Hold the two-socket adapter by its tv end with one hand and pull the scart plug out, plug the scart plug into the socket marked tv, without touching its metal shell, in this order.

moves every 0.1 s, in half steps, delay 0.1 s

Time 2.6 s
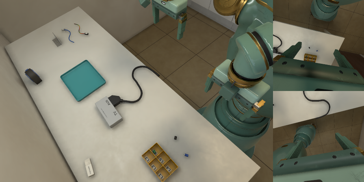C559 R516615382500600500437500578110e542552449 L549622307499600500563500422110e595553254

hold
R500504500e507494495 L500504500
R500516500e516490486 L500516500e499508502
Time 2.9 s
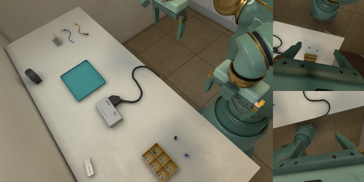C559 R516616382500600500437500578110e542551448 L549623307499600500563500422110e595554254

R499532497e522498480 L499532497e496516503
R499544497501500498500e520510479 L499546497e494526499
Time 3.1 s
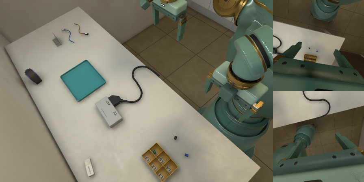C559 R516619381500600500437500578110e544551446 L549626307500600500563500422110e595555254

R500550500e516520481 L498552499501500498500e490534497
R500544500e516526486 L500544500e490534497
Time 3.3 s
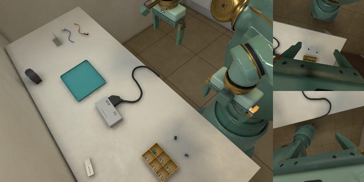C559 R515625381501600501437501578110e546553444 L548632307500600500563500422110e594559254

R500540500e515530488 L502542501e491534495
R502542501e514532489 L503542499e491534495
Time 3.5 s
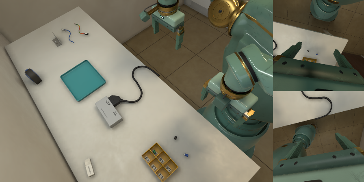C559 R515630381501600500437501578110e547556443 L548637307500600500563500422110e593563254

R502540501e514532489 L501540498e491532495
R500538500e518524482 L500538500e493530496
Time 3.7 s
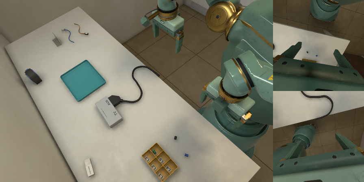C559 R515634381501600500437501578110e549559442 L548641307500600500563500422110e592566253

R496538498501500498500e512522477 L502536501e493530496
R494542495504500497500e496528478 L502536501e493530496
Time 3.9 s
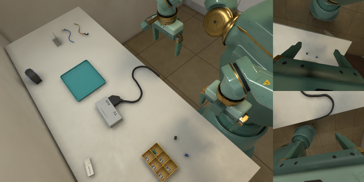C559 R515639381502600500437501578110e550562439 L549645307500600500563500422110e591570253

R492540494504500497500e491534482 L502532501e495528497
R496528495e499532488 L503518504499500502500e500518500
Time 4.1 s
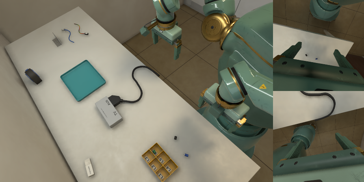C559 R514643380503600502437500578110e549565437 L549649307500600500563500422110e590573252

Le504504502
R502498501500500500500
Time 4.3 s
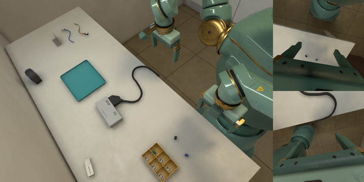C559 R514644380503600502438500578110e550568437 L549649307499600500563500422110e591573253

hold
R500502500
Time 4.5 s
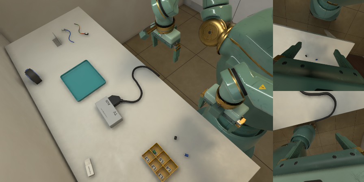C559 R514644380503600502437500578110e550567437 L549649307499600500563500422110e591573253

hold
R496500495500500500464 L493502501504494500478
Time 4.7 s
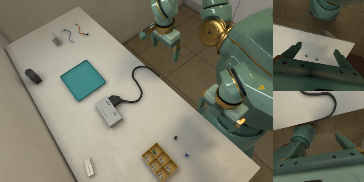C559 R514645380503600502438500578110e550567437 L549650307499600500563500422110e591573253

R479502485498500504500e467512503 L473504504513480500500
R456504471494502508500e441526510 L450508506524466501500
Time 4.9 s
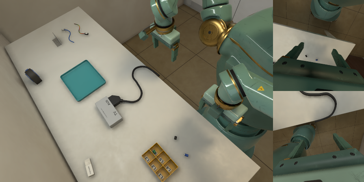C559 R511645378501600501438500578074e547568437 L545650308499600507570505429088e590575252

R440506460490502511500e423536510 L428512508533454501500
R432506454491502513500e415542504 L416512511539446502500
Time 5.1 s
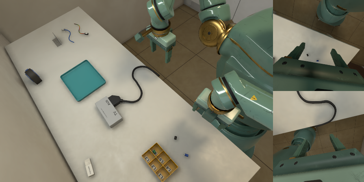C559 R505645374499600498438500579074e539572437 L539651308497599516579512440088e588579249

R431508451490502515500e420536493 L410512510543442504500
R429508450490504515500e437522483 L408512509543440504500
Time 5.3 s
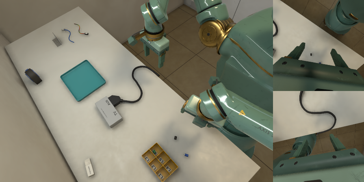C559 R498646369494600495439500579074e530576437 L529653309492595530590520460088e586584246

R431508451488502514500 L409510512543440504500
R430510453488502514500 L407512511543442504500
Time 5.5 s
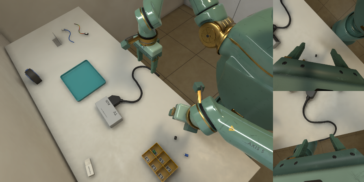C559 R490647364489599492439500580074e524577434 L519654310483589541596525485088e584589245

R430512453490502515500 L405510510543442504500
R430514453490502515500 L407512511542440501500
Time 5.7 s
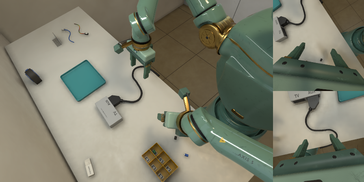C559 R481649357483598488440499580074e519578430 L507656312470580552595526516088e582594244

R430516453488502514500 L407512511541440503500
R432520454488502514500 L409514512543440504500
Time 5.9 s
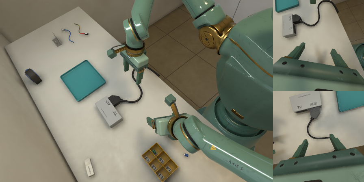C559 R475650353479597485441500581074e514579426 L499657312461574554591523534088e579597245

R433524455490502515500 L409516512543440504500
R439530457490502515500 L413516512541442503500
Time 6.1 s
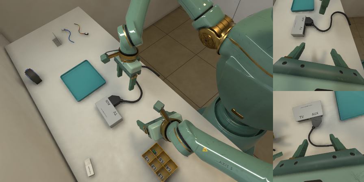C559 R468653348475595482442500581074e510579422 L489659314448565555581517556088e576600247

R449538467490502515500 L421518514537448503500
R464538477491502513500 L436516515531456505500
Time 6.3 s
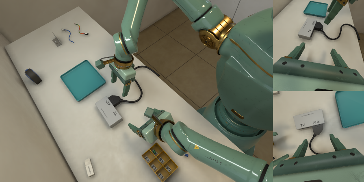C559 R462657344470593479442499582074e506581418 L481661315437557553568508573088e572601253

R480530485493502510500 L458512512522466505500
R492520494 L476506508514478503500
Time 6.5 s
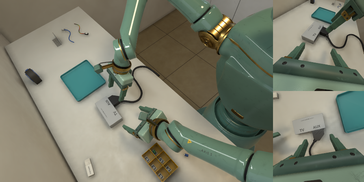C559 R459662343466591477443500582074e504582417 L475663316429551549557501582088e569600258

R498510499 L489502503
L497502501
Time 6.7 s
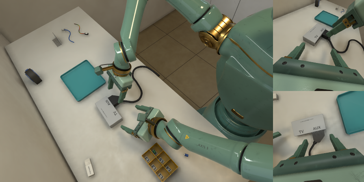C559 R459662343466591477443500582074e503583416 L474663317428550548555500584088e569600260

hold
hold
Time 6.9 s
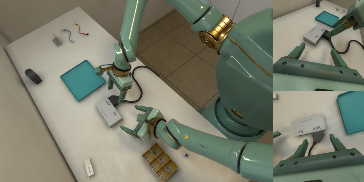C559 R459662343466591477443500582074e503583416 L474664317428550548555500584088e569600261

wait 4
R502498501 L501498503
R504498502
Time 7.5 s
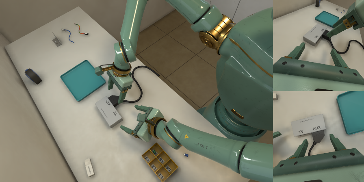C559 R459662343466591477443500582074e504583416 L474664317428550548555500584088e568600261

L502498501
hold
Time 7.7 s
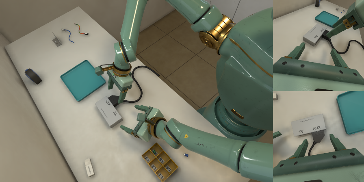C559 R459662343466591477443500582074e504583417 L474664317428550548555500584088e568600261

hold
R492522494500498500488
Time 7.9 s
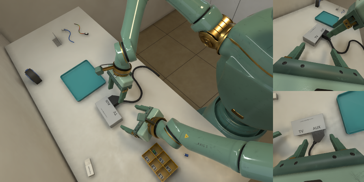C559 R459662343466591477443500582074e504583417 L474664317428550548555500584088e569600261

R485544490 L502498501
R485546490e475522483
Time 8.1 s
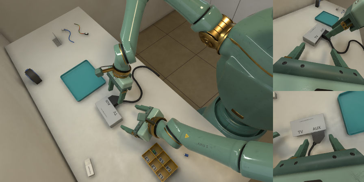C559 R457669341466591477442500582062e501584414 L474664317428550548555500584088e569599261

R488532492
R496516495
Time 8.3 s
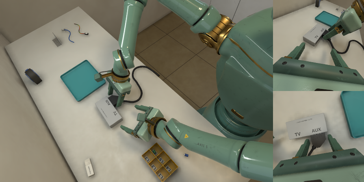C559 R456672341466591477442500582062e499587413 L474663317428550548555500584088e569599261

hold
R500500500
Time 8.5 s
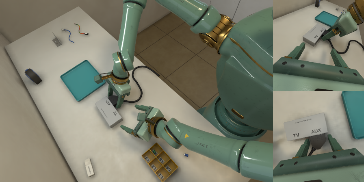C559 R456672340466591476442500582062e499587412 L474664317428550548555500584088e569599261

hold
hold
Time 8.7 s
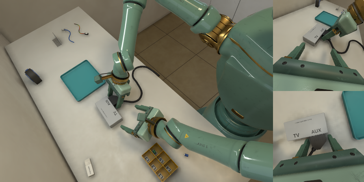C559 R456672340466591476442500582062e499587412 L474663317428550548555500584088e569599261

hold
R503498499499500502460 L500498500500500500491
R502498501499500502460
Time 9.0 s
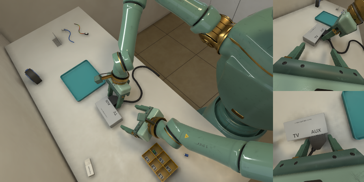C559 R456672340466591476442500582062e499587412 L474664317428550548555500584088e569600261

R500498500500500500460
R500498500500500500490
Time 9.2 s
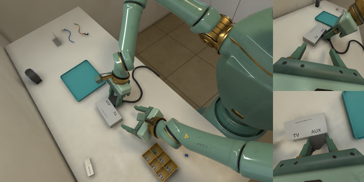C559 R456672340466591476442500582046e499587412 L474663317428550548555500584079e569600261

R504498502500492500490 L500500500
R506498505500480500490 L499502502
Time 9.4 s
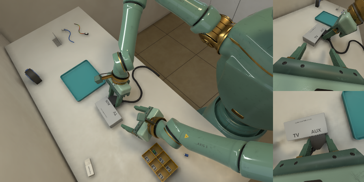C559 R456672340466591476442500581046e499587413 L474663317428550548555500584079e568600261

R508498506500468500500 L495504504
R508498506500460500500 L491506504
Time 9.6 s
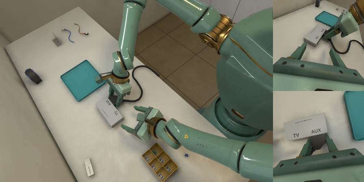C559 R457672341469591472431500573046e499590417 L473664317428550548555500584079e568601261

R509500505500462500500 L490506506
R507500504500470500500 L489506508
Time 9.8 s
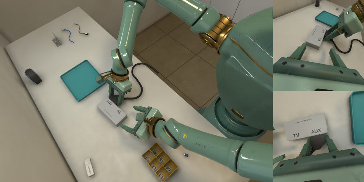C559 R458672341474591467421500562046e499594421 L472665318428550548555500583079e567602262

R505498503500480500500 L483510511500498500500
R502498501500490500500 L472520519
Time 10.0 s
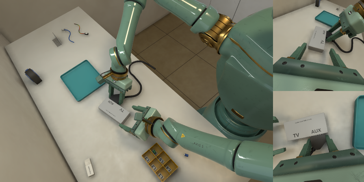C559 R458672342476591466417500556046e499596422 L471666318428550548555500584079e566604263

L468522524
L471518521
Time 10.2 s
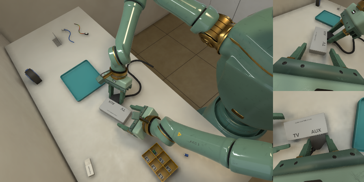C559 R458672342477591465416500554046e499596422 L467668321428550547554500584079e564609266

L481512515
L492506507
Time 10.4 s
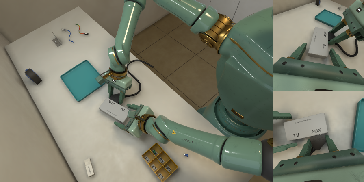C559 R458672342477591465416500554046e499596422 L464670323427550547554500584079e563612268

hold
L500498500
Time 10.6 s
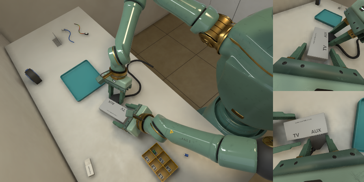C559 R458672342477591465416500554046e499596422 L464671323427550547554500584079e562613269

hold
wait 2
L502498501500500500460
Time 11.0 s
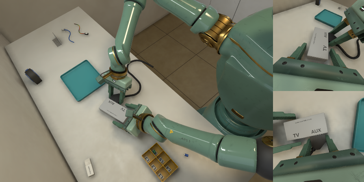C559 R458672342477591465416500554046e499596422 L464671323427550547554500584079e562613269

L502498501500500500460
L500498500500500500460
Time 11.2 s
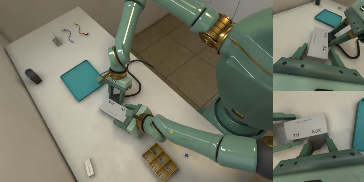C559 R458672342477591465416500554046e499596422 L464671323427550547554500584060e562613269

L500498500500500500490
L501498498500500500490
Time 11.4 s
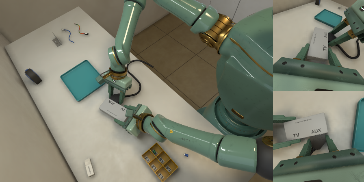C559 R458672342477591465416500554046e499596422 L463671323428550547554500584060e562613269

L502500501500500500490
hold
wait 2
